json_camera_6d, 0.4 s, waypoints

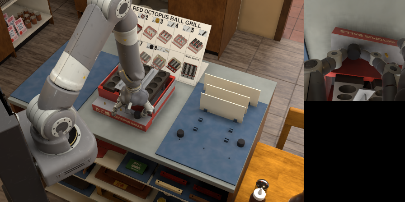R -64 49 1662, 4 59 81, -95 -23 22, 23, tips 0 -26 175, 30 95 176, 0 21 177, -30 95 176. Base. Camera 2146, -1 -70 -72
{"arm": {"position": [-0.064, 0.049, 1.662], "rotation": [-0.316, 0.776, -0.546, -0.948, -0.234, 0.217], "gripper": 0.023, "thumb": [0.000, -0.026, 0.175], "index": [0.030, 0.095, 0.176], "middle": [0.000, 0.021, 0.177], "ring": [-0.030, 0.095, 0.176]}, "base": [0.000, 0.000, 0.000]}

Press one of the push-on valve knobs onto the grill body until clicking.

{"arm": {"position": [-0.064, 0.055, 1.668], "rotation": [-0.316, 0.776, -0.546, -0.948, -0.234, 0.217], "gripper": 0.009, "thumb": [0.000, 0.002, 0.162], "index": [0.030, 0.095, 0.176], "middle": [0.000, -0.021, 0.154], "ring": [-0.030, 0.095, 0.176]}, "base": [0.000, 0.000, 0.000]}
